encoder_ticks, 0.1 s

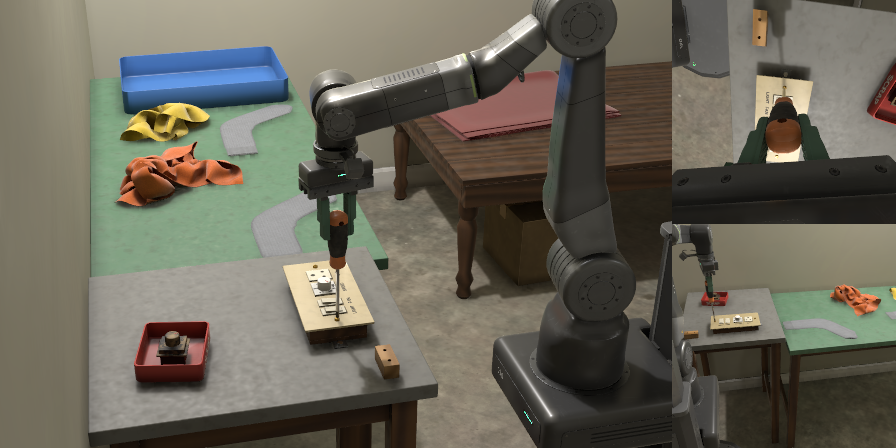R joints 8 16 88 0 76 -110, 452 -125 212, 0 0 -100, 98 20 0, 31. Torso joints 385. Base. Camera 758 1290 960, -19 -87 -45, -98 22 -1
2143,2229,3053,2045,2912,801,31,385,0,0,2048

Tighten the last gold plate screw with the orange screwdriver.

2144,2234,3057,2046,2904,1001,22,385,0,0,2048
